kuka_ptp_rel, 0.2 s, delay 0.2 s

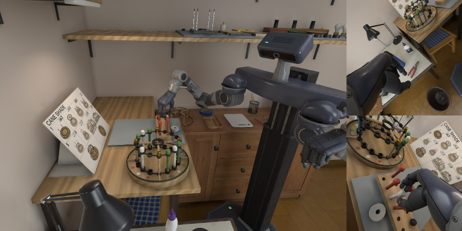R joints 95 67 -53 111 84 -95 -9, 368 -407 125, 0 0 -100, 97 26 0, 24, tips 16 27 124, 24 66 125, 6 66 125, -10 40 66, -21 39 59. L joints 101 84 -30 121 126 -105 0, 248 299 231, 0 -1 -100, -82 57 0, 7, tips 15 -31 125, 15 -62 125, 6 -44 74, -10 -41 66, -21 -39 59. Torso joints 558. Base. Camera 892 497 639, -48 -76 -44, -85 52 3

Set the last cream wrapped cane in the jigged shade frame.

R: PTP_REL {A1 0.03, A2 -0.10, A3 -0.08, A4 0.03, A5 -0.09, A6 0.05, A7 -0.05}
R: GRIP(10.8)
R: SET_thumb({thumb_x -0.4, thumb_y 1.6, thumb_z 0.0})
R: SET_index({index_x 0.0, index_y -3.2, index_z 0.0})
R: SET_middle({middle_x 0.0, middle_y -2.5, middle_z 0.0})
L: GRIP(6.7)
